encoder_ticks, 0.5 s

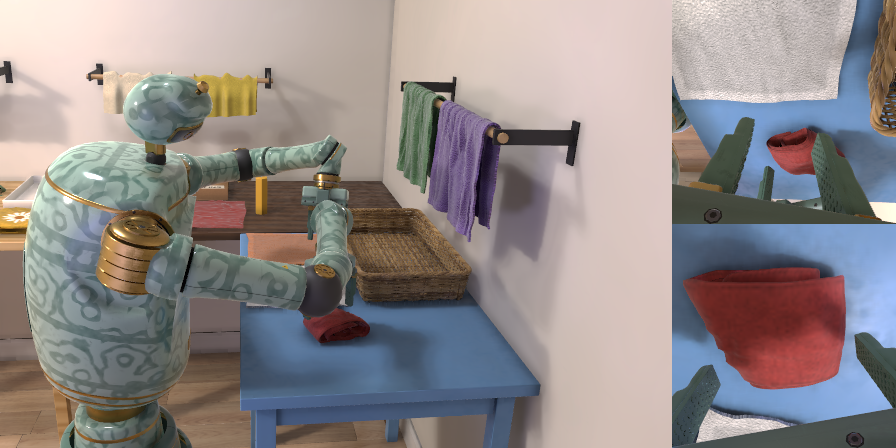R joints 86 0 -80 85 114 -121 5, 466 67 59, 0 1 -100, -88 -47 -1, 108. L joints 88 59 -64 107 144 -117 -20, 471 251 162, -10 -33 -94, 95 -31 0, 47. Torso joints 237. Base. Camera 261 -1232 715, 15 93 -33, 99 -15 4
3030,2052,1141,3018,3347,672,2110,108,3052,2723,1322,3263,3687,714,1818,47,237,0,0,2048

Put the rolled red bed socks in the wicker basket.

2963,2051,1143,3003,3264,694,2074,108,3054,2724,1322,3264,3689,713,1819,47,236,0,0,2048
